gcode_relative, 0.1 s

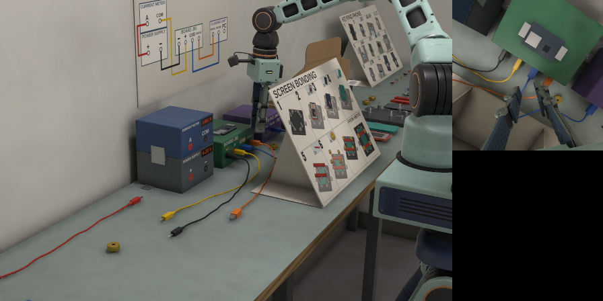R 552 -228 107, 6 5 -100, 72 -69 0, 29. Base. Camera -245 1341 659, 47 -82 -34, -87 -50 0

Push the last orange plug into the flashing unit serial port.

G91 G1 X-0.9 Y5.8 Z1.7 A0.1 B0.2 C6.4 S29.0
